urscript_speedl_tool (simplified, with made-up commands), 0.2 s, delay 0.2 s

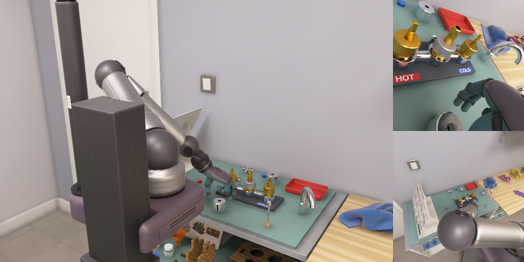R 79 653 1196, 0 100 0, 100 0 7, 59, tips 15 10 124, 24 84 125, 6 84 125, -10 40 66, -21 39 59. Base. Camera 724, 0 32 95, 100 1 0

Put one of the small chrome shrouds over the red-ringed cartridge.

speedl(in_tool([-0.001, -0.001, 0.011, 0.00, 0.00, 0.00]), a=5)
rq_move(141)
set_thumb([0.000, 0.009, 0.000])
set_index([0.000, -0.019, 0.000])
set_middle([0.000, -0.019, 0.000])
set_ring([0.000, 0.000, 0.000])
set_little([0.000, 0.000, 0.000])
set_base([0.000, 0.000, 0.00])
